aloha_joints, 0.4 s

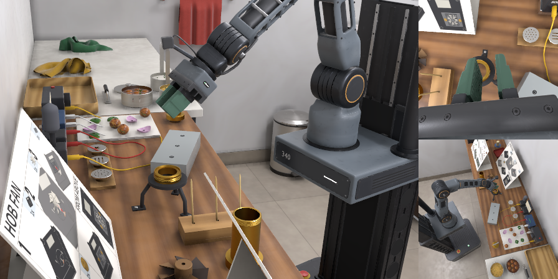R joints -3 10 113 141 -12 41, 590 6 222, 74 -9 -67, -8 -100 5, 22. Torso joints 484. Base. Camera 1089 912 576, -52 -77 -38, -84 55 3
[-0.058, 0.173, 1.973, 2.461, -0.213, 0.722, 0.23, 0.484, 0.000, 0.000, 0.000]

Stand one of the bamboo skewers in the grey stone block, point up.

[-0.288, 0.233, 1.899, 2.623, -0.422, 0.753, 0.23, 0.484, 0.000, 0.000, 0.000]
